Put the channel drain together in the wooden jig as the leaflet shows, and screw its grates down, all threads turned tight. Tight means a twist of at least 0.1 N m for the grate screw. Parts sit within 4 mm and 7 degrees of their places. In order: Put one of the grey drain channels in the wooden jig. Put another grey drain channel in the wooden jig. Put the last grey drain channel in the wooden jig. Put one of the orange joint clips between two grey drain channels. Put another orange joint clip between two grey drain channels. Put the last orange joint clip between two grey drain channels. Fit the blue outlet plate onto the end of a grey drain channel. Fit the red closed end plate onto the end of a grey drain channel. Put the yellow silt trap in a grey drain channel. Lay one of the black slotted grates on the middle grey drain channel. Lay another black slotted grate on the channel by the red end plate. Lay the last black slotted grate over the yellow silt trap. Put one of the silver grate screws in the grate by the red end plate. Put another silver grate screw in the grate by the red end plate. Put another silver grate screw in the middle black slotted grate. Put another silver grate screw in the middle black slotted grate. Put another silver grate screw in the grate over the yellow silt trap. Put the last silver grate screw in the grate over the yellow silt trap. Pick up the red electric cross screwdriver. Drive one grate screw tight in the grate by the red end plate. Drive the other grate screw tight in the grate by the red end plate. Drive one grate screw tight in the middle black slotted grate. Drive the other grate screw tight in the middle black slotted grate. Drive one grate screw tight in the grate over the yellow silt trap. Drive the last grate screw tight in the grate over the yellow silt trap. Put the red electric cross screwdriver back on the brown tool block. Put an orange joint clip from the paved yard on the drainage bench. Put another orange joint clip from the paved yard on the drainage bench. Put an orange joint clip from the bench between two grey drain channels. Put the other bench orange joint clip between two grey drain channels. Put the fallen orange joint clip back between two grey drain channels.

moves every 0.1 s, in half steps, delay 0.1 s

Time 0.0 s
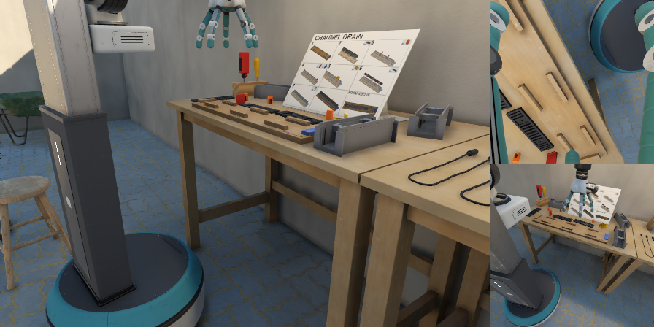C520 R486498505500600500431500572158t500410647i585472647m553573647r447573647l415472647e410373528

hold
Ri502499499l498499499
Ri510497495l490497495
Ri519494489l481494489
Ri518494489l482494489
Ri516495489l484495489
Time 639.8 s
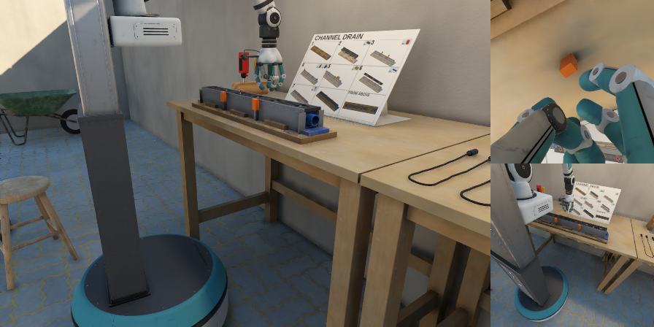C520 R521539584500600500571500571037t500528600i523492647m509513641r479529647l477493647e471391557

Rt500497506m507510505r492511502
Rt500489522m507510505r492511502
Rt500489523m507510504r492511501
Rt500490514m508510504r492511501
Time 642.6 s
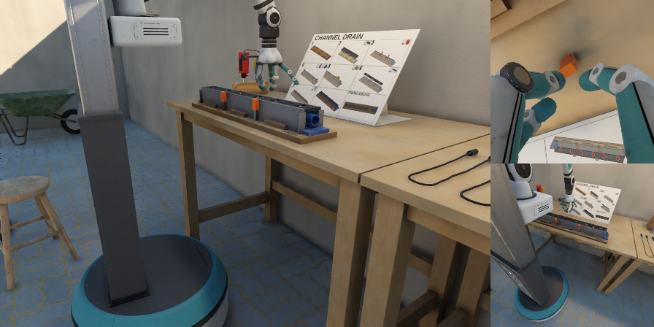C520 R521539583500600500571500571156t500476647i523492647m569595630r431595629l477493647e471391557

R499536496
R501550496500496500500
R501554496
R499544496500498500500
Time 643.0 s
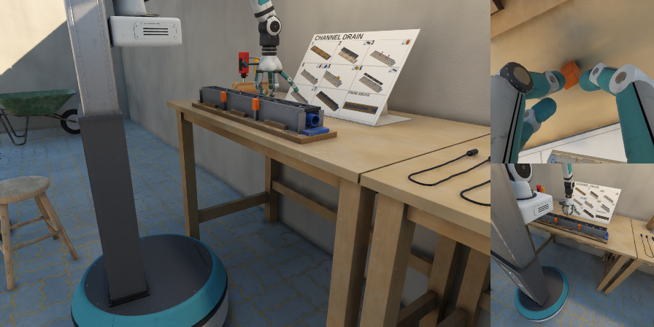C520 R521549583499600500569500572156t500476647i523492647m569595629r431595629l477493647e477398559

R499532496
R499518496
hold
R498498499
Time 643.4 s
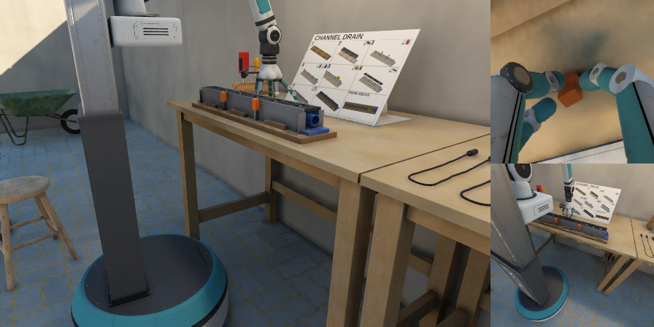C520 R521554583499600500569500573156t500476647i523492647m569595629r431595629l477493647e479401561

hold
Rt500504500i495502500l505501500
hold
Ri495502500l505502500
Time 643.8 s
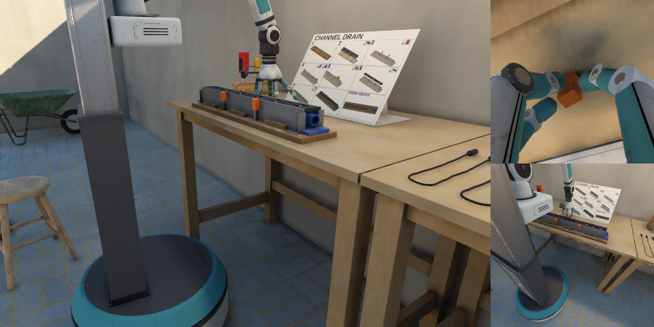C520 R521554583499600500569500573155t500477647i521493647m569595629r431595629l478493647e479401561

Ri495502500l505502500
Ri495502500l505502500
Ri495502500l505502500
Ri494501500l506501500
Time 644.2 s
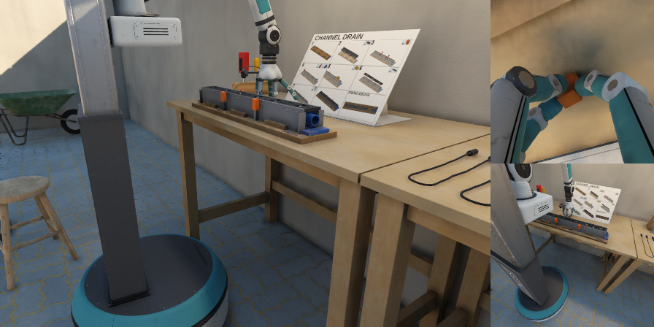C520 R521554583499600500569500573154t500480647i516496648m569595629r431595629l483495648e479401561

hold
Ri494499500l506500500
Ri492499498l507499499
Ri491500497l508499498
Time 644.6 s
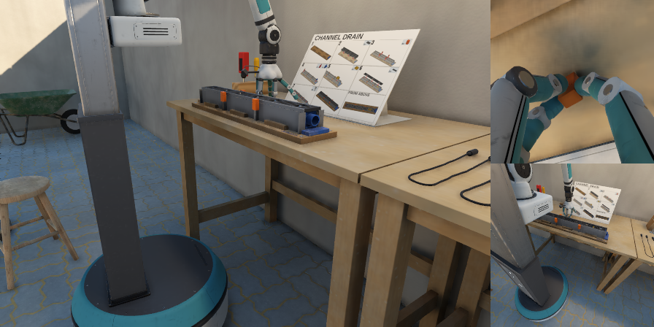C520 R521554583499600500569500573154t500480647i516495650m569595629r431595629l484495650e479401561

Rl508500497
hold
hold
R500498498
R500494498
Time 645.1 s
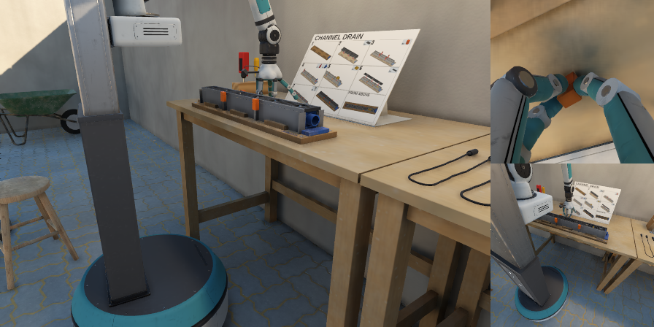C520 R521554583499600500569500573154t500480647i515495650m569595629r431595629l484495650e479401561

R500488498
R499482496
R499468496500502500500
R499452494500508500500
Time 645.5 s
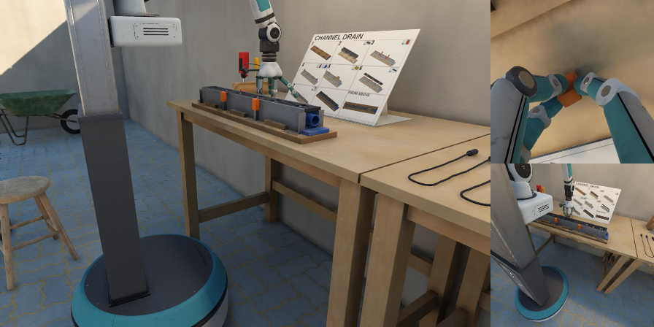C520 R521550583499600500569501572154t500480647i515495650m569595629r431595629l484495650e477398559

R501432487500530500500
R502416477500554500500
R504410466500574500500
R502414458500586500500
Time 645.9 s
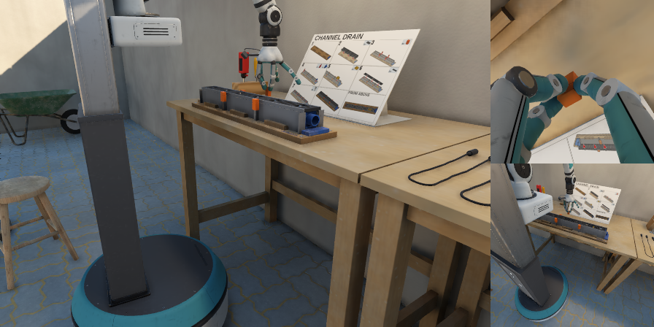C520 R521533578500600500591500542154t500480647i515495650m569595629r431595629l484495650e468387553

R503422454500592500500
R504430451498592500500
R505436447498592500500
R504442443500592500500
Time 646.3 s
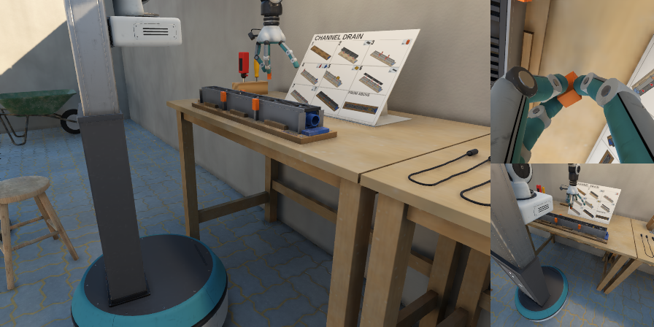C520 R522517568500600500596500473154t500480647i515495650m569595629r431595629l484495650e459378544

R503450437500594500500
R502458434500594500500
R502468434500592500500
R502476434500592500500
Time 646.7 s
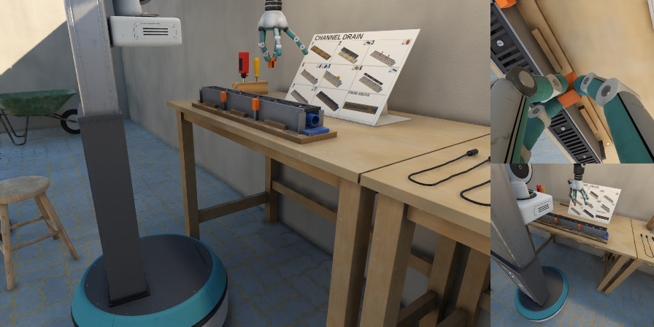C520 R523507554500600500554500416154t500480647i515495650m569595629r431595629l484495650e452373537

R504488435500592500500
R503500437498592500500
R501512440498592500500
R502524444500594500500
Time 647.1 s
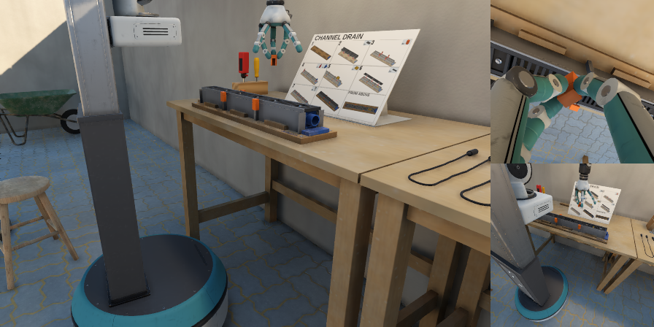C520 R523507540500600500486500401154t500480647i515495650m569595629r431595629l484495650e452373532

R502540450500594500500
R501552454500590498500
R500564461500578498500
R499572471500562500500
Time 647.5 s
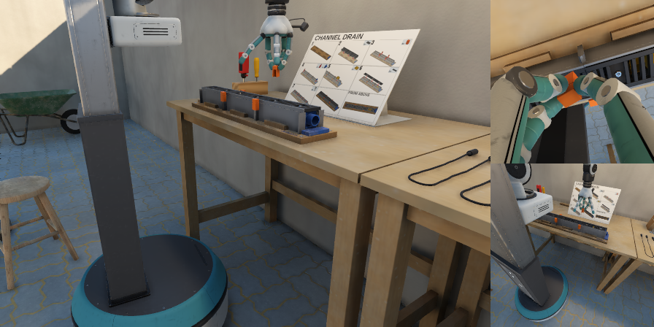C520 R524519530500600501427501431154t500480647i515495650m569595629r431595629l484495650e460377529

R500564484500538500500
R500546494500514498500
R498524499
R496506499500500500500
